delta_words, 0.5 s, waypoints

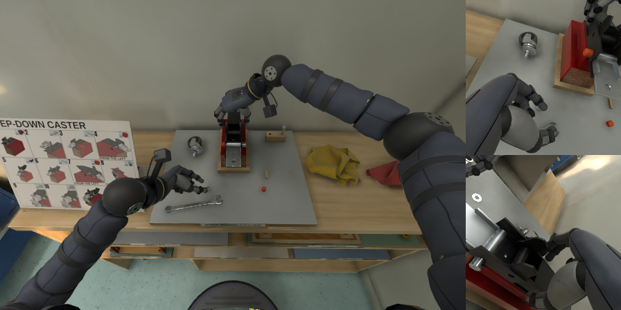R 3 416 493, 1 96 26, -100 0 1, 56, tips 15 11 125, 24 82 126, 7 83 126, -10 40 63, -21 39 58. L -91 481 289, 74 67 8, 35 -28 -89, 15, tips 15 -26 124, 15 -68 126, 6 -44 74, -10 -40 66, -22 -40 59. Base. Head 0 50. Camera 606, 0 77 64, 100 0 0

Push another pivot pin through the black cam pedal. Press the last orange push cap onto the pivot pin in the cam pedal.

R right 34 up 43 away 11 tipnear 3 cw 5 tipleft 1 open 1t500500500i500501500m500500500r500500503l500500502 L right 72 down 13 near 46 tipaway 1 ccw 1 tipleft 24 open 1t500499500i500500500m500500500r500500500l500500500 B500500500 E499500
